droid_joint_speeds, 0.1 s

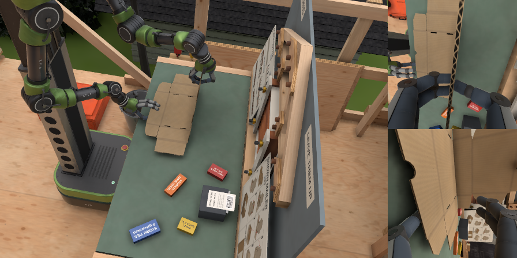R joints -48 -22 93 -34 -51 65, 416 -71 83, 97 0 -26, 26 0 97, 90, tips 0 -54 145, 12 53 147, -12 53 147. L joints -24 28 85 -13 -82 -157, 618 0 270, -12 0 -99, 99 0 -12, 0, tips 0 8 129, 12 -7 129, -12 -7 129. Torso joints 835. Base. Camera 703 -1162 1472, -5 60 -80, 98 16 6

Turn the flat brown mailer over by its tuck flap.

[-0.01, 0.00, 0.00, 0.00, 0.00, 0.01, 0.29, 0.000, 0.000, 0.000, 0.000, 0.000, 0.000, 0.000, 0.000, 0.000, 0.07, 0.16, -0.44, 0.08, 0.15, -0.03, 1.00, 0.000, 0.000, 0.000, 0.000, 0.000, 0.000, 0.000, 0.000, 0.000, 0.000, 0.000, 0.000, 0.00]
